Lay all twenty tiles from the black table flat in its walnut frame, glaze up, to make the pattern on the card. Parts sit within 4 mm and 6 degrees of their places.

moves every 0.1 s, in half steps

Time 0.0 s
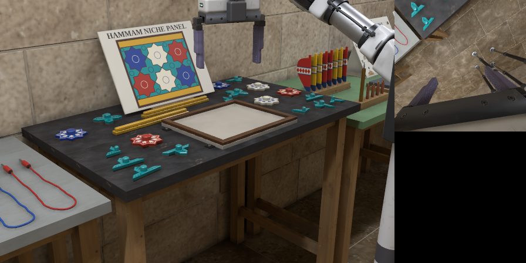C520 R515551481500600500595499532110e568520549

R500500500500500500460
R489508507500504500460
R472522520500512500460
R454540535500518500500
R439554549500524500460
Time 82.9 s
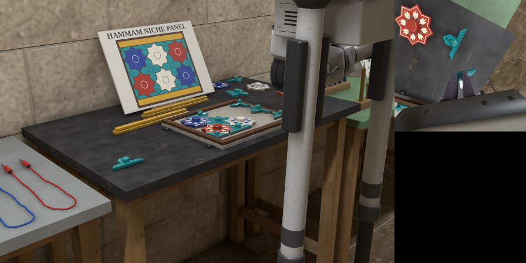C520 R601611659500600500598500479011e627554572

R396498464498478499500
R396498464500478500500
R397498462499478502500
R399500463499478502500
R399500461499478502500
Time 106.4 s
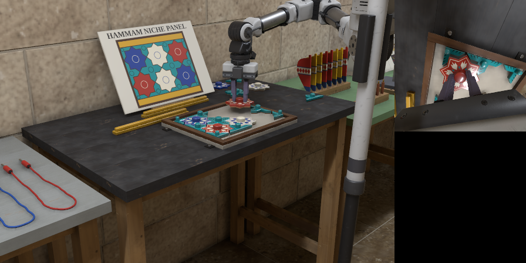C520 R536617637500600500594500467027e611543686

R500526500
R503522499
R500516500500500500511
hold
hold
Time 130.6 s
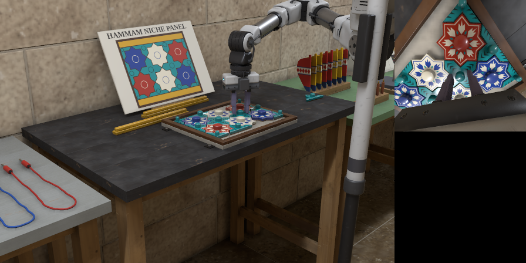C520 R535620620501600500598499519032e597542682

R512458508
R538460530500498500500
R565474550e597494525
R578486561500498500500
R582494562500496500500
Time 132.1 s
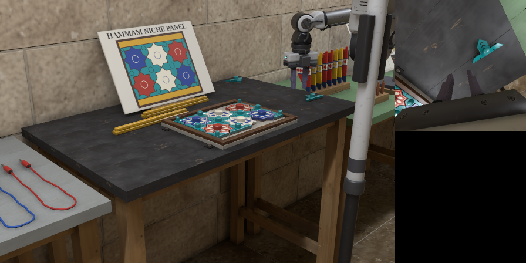C520 R594613666500600500597500526032e682544670

R575512558500498500500
R565516550500498500500
R550516539
R534514529501498498500
R518508515
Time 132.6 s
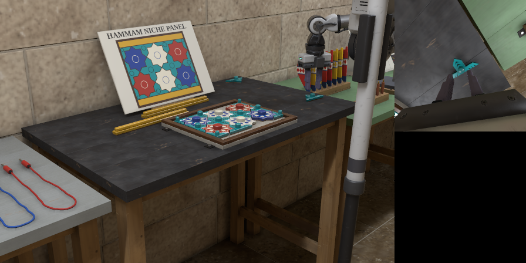C520 R608617677500600499596500528032e696548658

hold
hold
hold
hold
R499516502
R499532502
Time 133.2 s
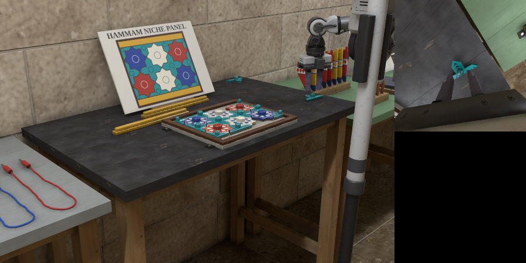C520 R608619677500600500596500528032e696549658

R500534500
R500528500
R498516499
hold
hold
R502498501500500500483
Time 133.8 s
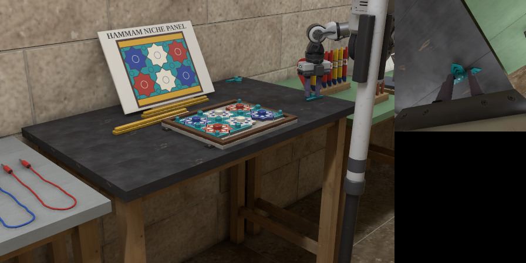C520 R608624677500600500596500528032e695552659

hold
R500500500
hold
hold
hold
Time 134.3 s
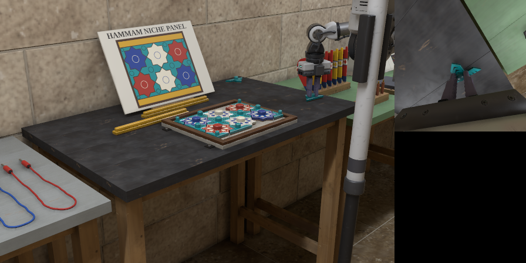C520 R608624677500600500596500528017e695552659

R500496500
R500474500
R495452496
R470442477
R444446455500498500500
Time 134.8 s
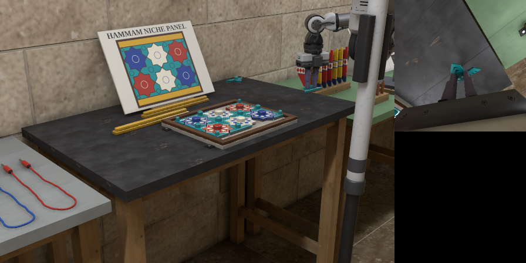C520 R604614674500600500596500528017e694547660

R428464439
R421482430500498500500
R420492426500496500500
R421496422
R424498421
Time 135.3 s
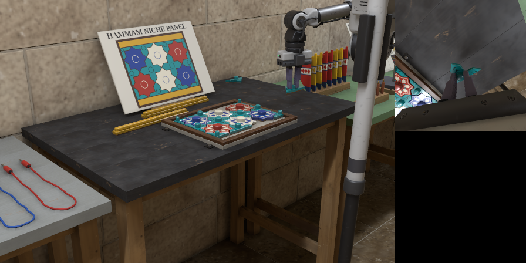C520 R583610654501600500595499530017e672540675

R428498420497498501500
R430500416497496501500
R433500413500496500500
R435500412500496500500
R436500410
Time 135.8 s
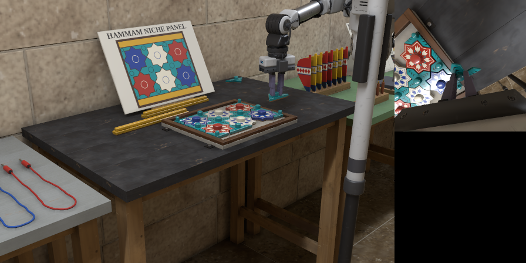C520 R564610631501600500594499533017e638536685

R440500409499498502500
R443502408499496502500
R450502413
R457502424500498500500
R468502440500498500500
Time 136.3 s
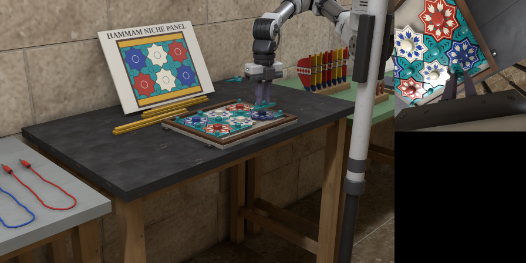C520 R551611608501600501594499535017e603533681

R479504457
R489514477
R496522492
R500516500
hold
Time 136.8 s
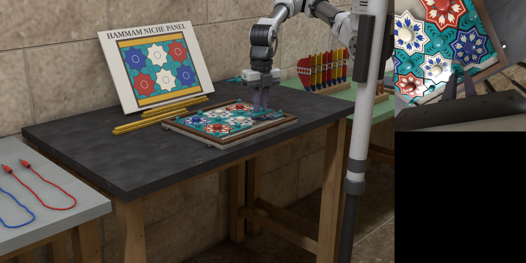C520 R549614604501600500594499535017e595534678

hold
hold
hold
R500510500
R499522502
R499526502
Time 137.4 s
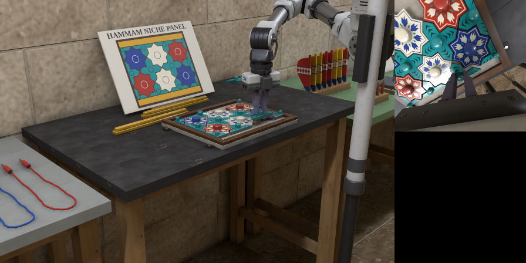C520 R549617604501600500594499535017e594535678

R500526500
R501522498
R500514500500498500511
R500506500
R500502500
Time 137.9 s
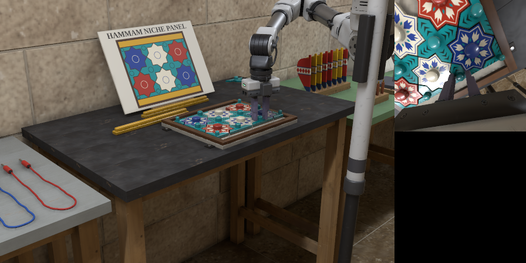C520 R549621604501600500593499536028e593537678

hold
R499496502
R500476506
R500456517500502500500
R499460552499504502500
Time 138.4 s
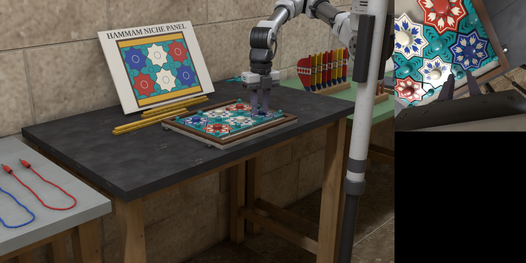C520 R549615607500600500593500535028e596535679

R496476590500504500506
R496488609500506500500
R496494609500506500500
R496498609500506500500
R496500611500506500500
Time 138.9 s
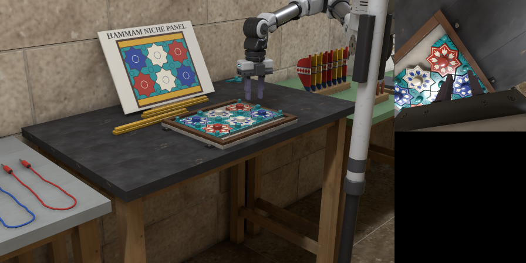C520 R548613636500600499595500530034e619536685

R496500611502506501500
R496500611502506501500
R496500611500506500500
R497500611501506498500
R497500611503506499500
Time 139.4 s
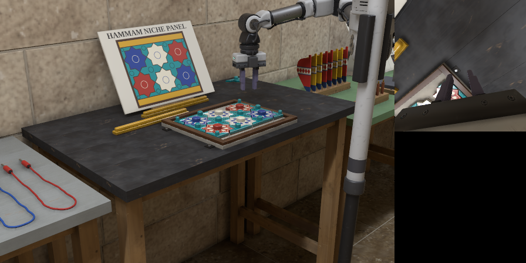C520 R546613666501600499597500525034e632540687

R496500611502504501500
R496500611502504501500
R496500611502506501500
R496500611502506501500
R496502611500506500500
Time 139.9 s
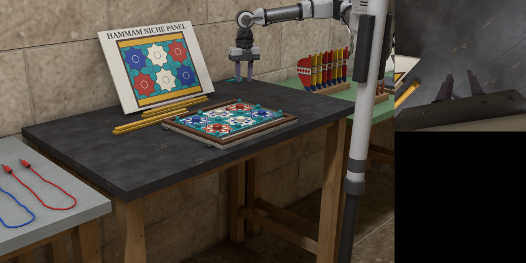C520 R545613696500600499598500520034e635543687

R496502611500506500500
R496502609502506501500
R496502611502506501500
R494502610502506501500
R494504610502506501500
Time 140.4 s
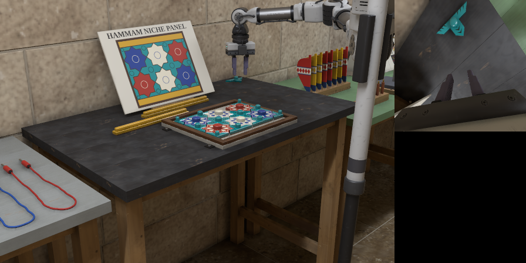C520 R544614726500600499599500515034e627549689

R494504608502506501500
R495510600
R495514589502504501500
R493514569
R494514547503502499500
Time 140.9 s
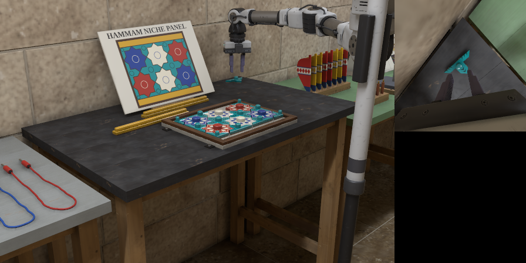C520 R543617750500600498599500511034e609555687

R496508524503502499500
hold
hold
R498500499502500501500
hold
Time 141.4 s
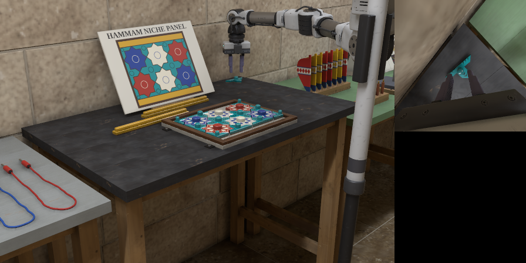C520 R543618752500600500599500510034e605557686

R500500500
hold
hold
R500516500
R500532500
R500536500
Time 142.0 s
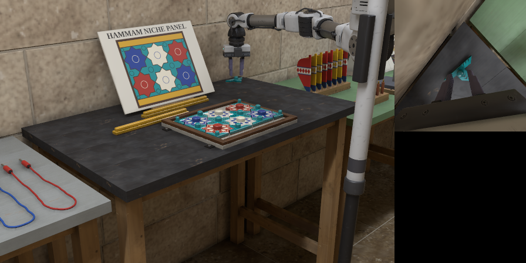C520 R543622752500600500599500510034e605558686

R500528500
R500516500
R500506500
hold
R500500500500500500481
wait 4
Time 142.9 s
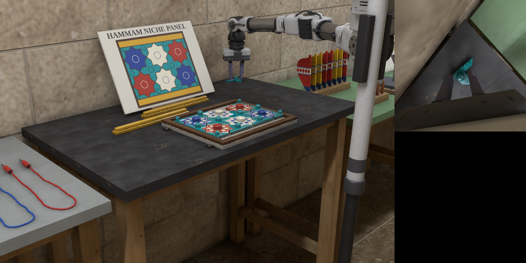C520 R543625752500600500599500510034e605560686

hold
hold
hold
R500496500
R500474500
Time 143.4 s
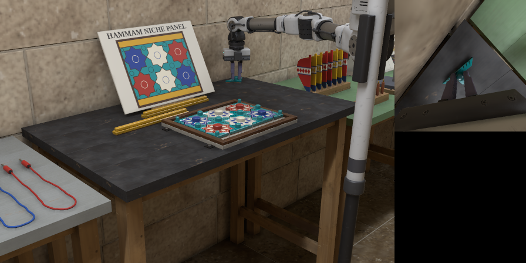C520 R543625752500600500599500510017e605560686

R498450493
R493440464
R488444432
R483462409500498500500
R481482396
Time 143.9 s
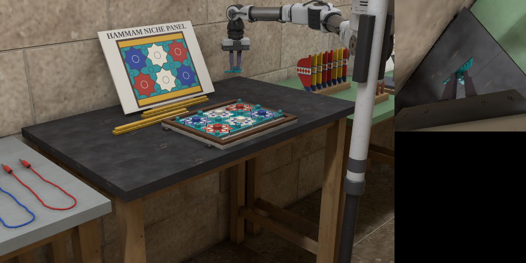C520 R540612739500600501599500511017e615551688

R480494392498498499500
R478498393
R478498393497498501500
R479498391497496501500
R480500392
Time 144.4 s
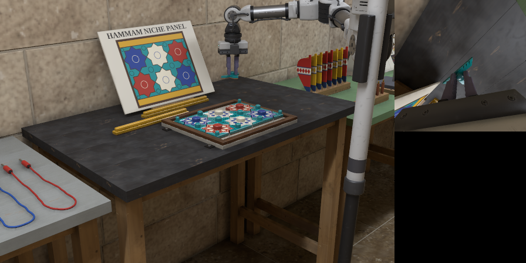C520 R535610710500600500599500513017e623546688

R478500393498498499500
R478500393498498499500
R478500393498498499500
R478500393498498499500e475482493
R478500393500496500500
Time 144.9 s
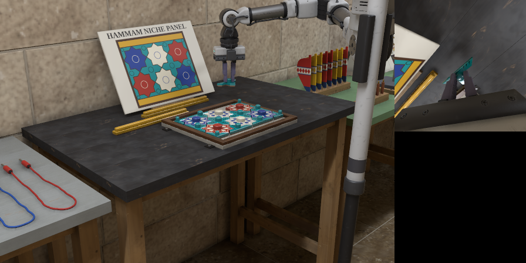C520 R530610681500600500599500515017e619542687

R480500393
R480500393498498499500
R479500395498498499500
R479500395
R481500402500498500500
